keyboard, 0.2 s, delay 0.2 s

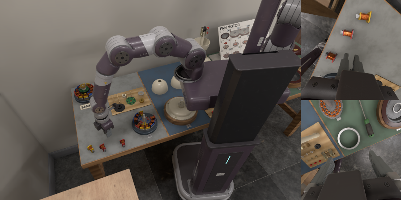R 661 719 953, 0 100 0, 100 0 8, 94. L -246 887 602, 1 100 1, -65 0 76, 15. Base. Camera 967, -2 73 68, 100 3 0

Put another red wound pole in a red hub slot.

L> a5 f9 s5 e1
